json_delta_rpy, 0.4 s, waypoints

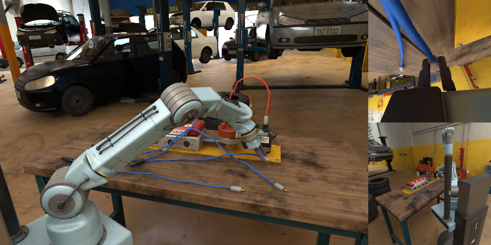R 672 -321 54, 19 -46 -87, 98 17 12, 16. Base. Camera -201 -666 529, 72 61 -33, 63 -78 -5

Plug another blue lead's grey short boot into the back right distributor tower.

{"arm": {"position": {"x": 31.3, "y": 48.3, "z": 58.1}, "rotation": {"roll": 23.0, "pitch": -2.8, "yaw": -13.4}, "grip": 0.00}}
